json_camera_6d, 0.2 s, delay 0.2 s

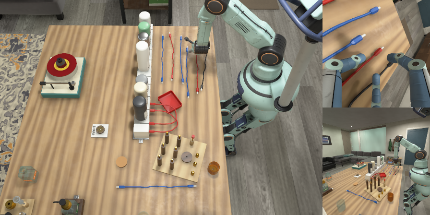R 230 -384 1849, 4 -21 98, 88 -45 -13, 51, tips 0 -34 147, 29 17 146, -29 17 146. Base. Camera 1469, 0 -50 -87
{"arm": {"position": [0.230, -0.384, 1.849], "rotation": [-0.466, -0.869, -0.168, 0.884, -0.449, -0.131], "gripper": 0.051, "thumb": [0.000, -0.034, 0.147], "index": [0.029, 0.017, 0.146], "middle": [-0.029, 0.017, 0.146]}, "base": [0.000, 0.000, 0.000]}

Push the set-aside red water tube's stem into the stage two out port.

{"arm": {"position": [0.230, -0.381, 1.855], "rotation": [-0.447, -0.880, -0.160, 0.893, -0.427, -0.142], "gripper": 0.052, "thumb": [0.000, -0.034, 0.147], "index": [0.029, 0.017, 0.147], "middle": [-0.029, 0.017, 0.146]}, "base": [0.000, 0.000, 0.000]}
